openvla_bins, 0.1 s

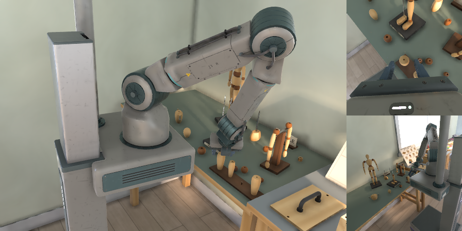R 187 140 1184, 1 47 88, 100 7 -5, 54. Base. Camera 703, 4 -91 -41

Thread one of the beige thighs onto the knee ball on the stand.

128 133 135 128 128 128 126 128 128 128
